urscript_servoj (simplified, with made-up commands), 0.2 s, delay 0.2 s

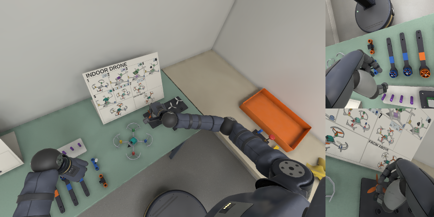R joints 53 27 -64 94 11 -83 81, 642 -128 57, 22 2 -98, 91 -38 19, 0, tips 18 36 106, 19 53 108, 6 44 63, -10 42 56, -22 41 52. L joints 85 55 -87 86 95 -83 -125, 578 329 122, 56 12 -82, 72 42 55, 16, tips 15 -25 124, 15 -69 126, 7 -43 74, -10 -40 66, -21 -39 59. Torso joints 718. Base. Camera 303 214 845, 35 -44 -83, -61 -78 16
right: servoj([0.9253, 0.4632, -1.1172, 1.6319, 0.1988, -1.4478, 1.4067])
right: rq_move(255)
right: set_thumb([0.018, 0.036, 0.106])
right: set_index([0.019, 0.053, 0.108])
right: set_middle([0.006, 0.044, 0.063])
right: set_ring([-0.010, 0.042, 0.056])
right: set_little([-0.022, 0.041, 0.052])
left: servoj([1.4792, 0.9528, -1.5160, 1.5063, 1.6504, -1.4546, -2.1762])
left: rq_move(213)
left: set_thumb([0.015, -0.025, 0.124])
left: set_index([0.015, -0.069, 0.126])
left: set_middle([0.007, -0.043, 0.074])
left: set_ring([-0.010, -0.040, 0.066])
left: set_little([-0.021, -0.039, 0.059])
set_torso([0.718])
set_base([0.000, 0.000, 0.0000])

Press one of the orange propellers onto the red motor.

right: servoj([0.8451, 0.4850, -1.1794, 1.8469, -0.0086, -1.3586, 1.4826])
right: rq_move(254)
right: set_thumb([0.018, 0.041, 0.104])
right: set_index([0.020, 0.049, 0.105])
right: set_middle([0.006, 0.045, 0.063])
right: set_ring([-0.010, 0.043, 0.055])
right: set_little([-0.021, 0.041, 0.051])
left: servoj([1.4776, 0.9527, -1.5167, 1.5063, 1.6491, -1.4526, -2.1760])
left: rq_move(215)
left: set_index([0.015, -0.068, 0.126])
left: set_ring([-0.010, -0.041, 0.066])
set_torso([0.719])
set_base([0.000, 0.000, 0.0004])
